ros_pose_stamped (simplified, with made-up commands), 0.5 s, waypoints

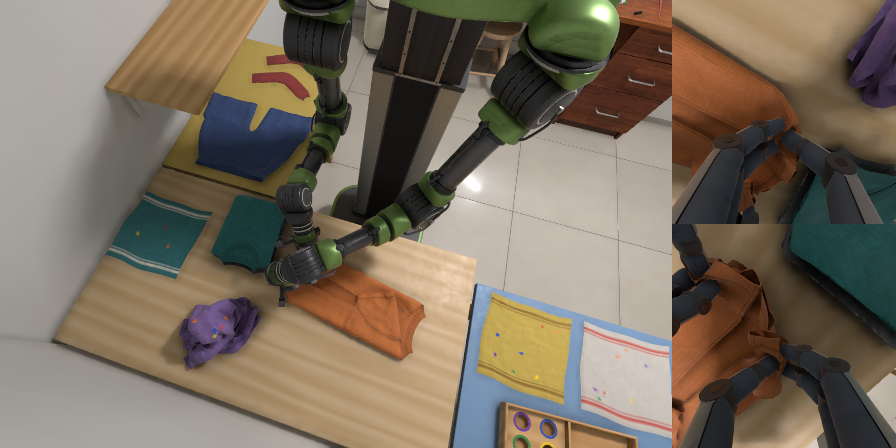R 377 -186 66, 7 -7 -100, -71 -70 0, 0, tips 0 -13 144, 12 2 146, -12 2 147. L 492 -203 64, -1 -4 -100, 30 -95 4, 0, tips 0 5 145, 12 -7 147, -12 -7 147. Base. Camera 685 6 1081, -39 -11 -91, -31 95 1
right_pose: {position: {x: 0.3772, y: -0.1858, z: 0.0657}, orientation: {x: 0.921, y: -0.386, z: 0.044, w: 0.020}}
right_gripper: {position: 0.0000}
right_thumb: {thumb_x: 0.0000, thumb_y: -0.0130, thumb_z: 0.1442}
right_index: {index_x: 0.0115, index_y: 0.0022, index_z: 0.1457}
right_middle: {middle_x: -0.0115, middle_y: 0.0017, middle_z: 0.1469}
left_pose: {position: {x: 0.4920, y: -0.2033, z: 0.0643}, orientation: {x: 0.989, y: 0.150, z: -0.006, w: 0.020}}
left_gripper: {position: 0.0000}
left_thumb: {thumb_x: 0.0000, thumb_y: 0.0051, thumb_z: 0.1448}
left_index: {index_x: 0.0115, index_y: -0.0071, index_z: 0.1471}
left_middle: {middle_x: -0.0115, middle_y: -0.0069, middle_z: 0.1465}
base: {forward: 0.0000, left: 0.0000, turn_left: 0.000}

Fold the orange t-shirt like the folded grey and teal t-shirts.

right_pose: {position: {x: 0.3783, y: -0.1782, z: 0.0743}, orientation: {x: 0.924, y: -0.378, z: 0.050, w: 0.021}}
right_gripper: {position: 0.0004}
right_thumb: {thumb_x: 0.0000, thumb_y: 0.0069, thumb_z: 0.1346}
right_index: {index_x: 0.0115, index_y: -0.0130, index_z: 0.1376}
right_middle: {middle_x: -0.0115, middle_y: -0.0167, middle_z: 0.1374}
left_pose: {position: {x: 0.4932, y: -0.1959, z: 0.0725}, orientation: {x: 0.988, y: 0.150, z: -0.007, w: 0.023}}
left_thumb: {thumb_x: 0.0000, thumb_y: -0.0165, thumb_z: 0.1321}
left_index: {index_x: 0.0115, index_y: 0.0116, index_z: 0.1379}
left_middle: {middle_x: -0.0115, middle_y: 0.0111, middle_z: 0.1375}
base: {forward: -0.0001, left: 0.0000, turn_left: 0.000}
